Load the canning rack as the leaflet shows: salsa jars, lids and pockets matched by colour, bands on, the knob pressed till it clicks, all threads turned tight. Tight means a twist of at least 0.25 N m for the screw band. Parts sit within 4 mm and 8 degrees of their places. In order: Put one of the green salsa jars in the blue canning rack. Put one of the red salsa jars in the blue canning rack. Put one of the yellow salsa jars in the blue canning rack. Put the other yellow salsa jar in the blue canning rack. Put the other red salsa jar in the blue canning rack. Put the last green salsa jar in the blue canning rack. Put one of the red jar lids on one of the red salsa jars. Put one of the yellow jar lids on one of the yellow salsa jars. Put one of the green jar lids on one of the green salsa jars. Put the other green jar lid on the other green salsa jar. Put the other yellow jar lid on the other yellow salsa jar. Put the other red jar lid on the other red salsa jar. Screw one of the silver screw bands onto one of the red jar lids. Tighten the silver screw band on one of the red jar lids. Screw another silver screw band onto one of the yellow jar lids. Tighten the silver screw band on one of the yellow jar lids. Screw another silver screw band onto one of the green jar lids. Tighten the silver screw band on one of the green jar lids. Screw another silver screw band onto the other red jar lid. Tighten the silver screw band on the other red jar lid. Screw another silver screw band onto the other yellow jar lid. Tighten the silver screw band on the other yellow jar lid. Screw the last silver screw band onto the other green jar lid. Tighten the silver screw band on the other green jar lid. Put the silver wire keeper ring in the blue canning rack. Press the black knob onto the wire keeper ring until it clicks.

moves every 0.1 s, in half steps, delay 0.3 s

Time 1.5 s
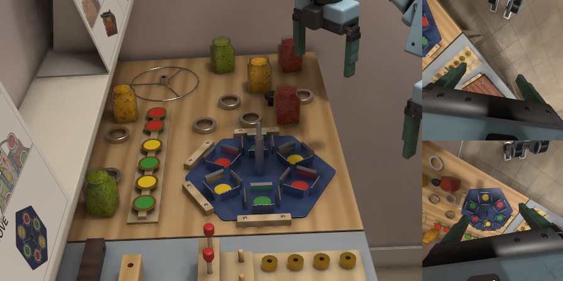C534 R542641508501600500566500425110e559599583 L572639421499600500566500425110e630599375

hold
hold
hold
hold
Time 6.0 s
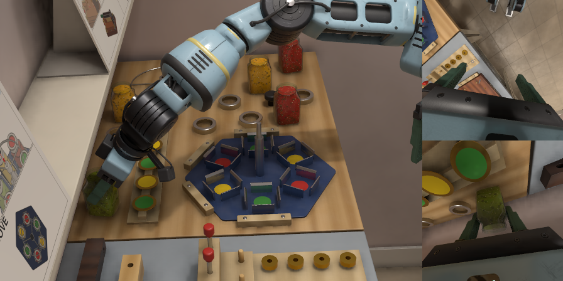C534 R431688485443581512479500402056e523617518 L573639419500600500567500426110e634599375

R502480499
R507474500
R517472501501498502500
R540462501501490502500
R564454500500478500500
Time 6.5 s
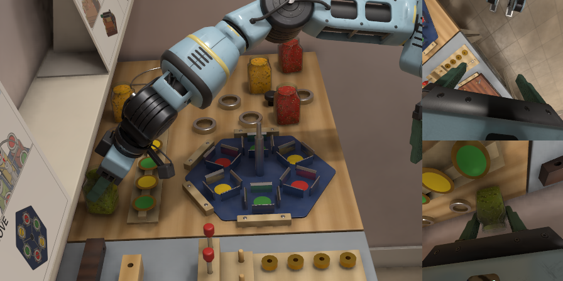C534 R431686485443581512480500402055e523616518 L573639419500600500567500426110e634599375

R583454500500464500500
R594462500500454500500
R602470498500444500500
R605478498502436499500
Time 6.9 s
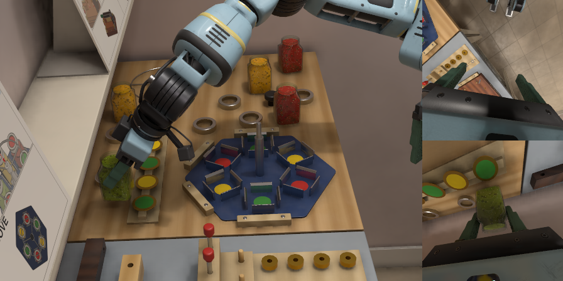C534 R442678484441581505492500400055e526607528 L573639419500600500567500426110e634599375

R607486497502428499500
R608492496502424499500
R611498497502420499500
R613502496501418497500
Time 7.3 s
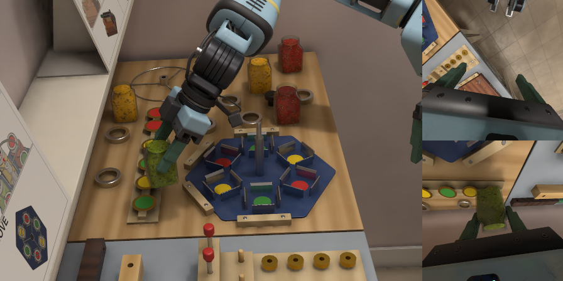C534 R465672483445581479536500407056e534603553 L573639419500600500567500426110e634599375

R611510492501416497500
R608516492500416500500
R597524494500422500500e517608516
R580528495499434498500e512554504
